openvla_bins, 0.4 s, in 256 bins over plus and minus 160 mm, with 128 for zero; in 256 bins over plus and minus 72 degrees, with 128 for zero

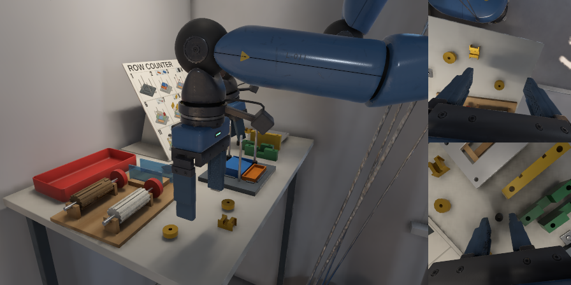R 76 -27 921, 23 85 47, 52 30 -80, 33. L -19 85 449, -2 94 34, -45 30 -84, 88. Base. Camera 326, 2 -94 -34

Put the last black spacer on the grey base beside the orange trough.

128 144 134 128 128 128 90 128 128 128 128 128 128 239 128 128 128
